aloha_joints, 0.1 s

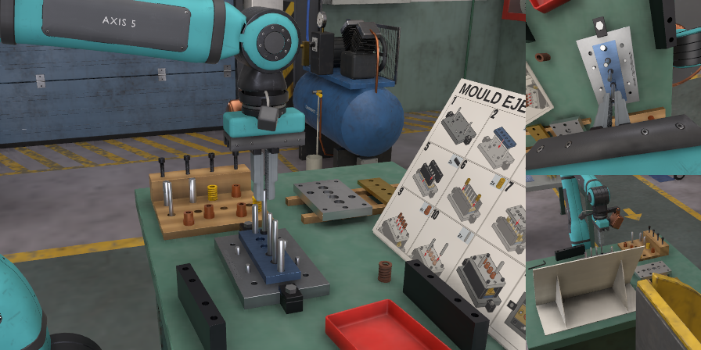R joints -2 -26 126 0 81 -89, 386 12 125, 0 0 -100, -100 -1 0, 6. Camera 170 -744 431, 26 91 -34, 96 -27 -1
[-0.037, -0.460, 2.193, -0.002, 1.412, -1.548, 0.06]

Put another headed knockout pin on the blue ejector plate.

[-0.035, -0.459, 2.214, -0.003, 1.388, -1.549, 0.00]
